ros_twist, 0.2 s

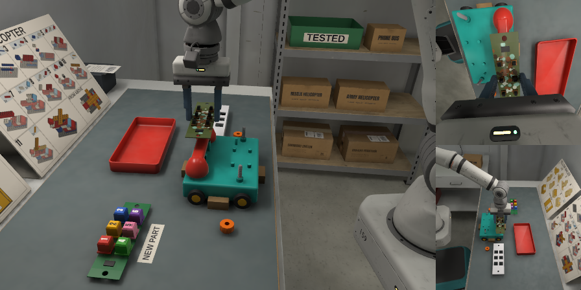R 503 -205 132, -2 1 -100, 98 -18 -2, 49. Camera 547 510 464, -9 -86 -49, -100 10 2

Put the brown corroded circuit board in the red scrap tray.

twist: {linear: {x: 0.216, y: -0.193, z: -0.003}, angular: {x: 0.02, y: -0.03, z: 0.03}}
gripper: {position: 0.043}
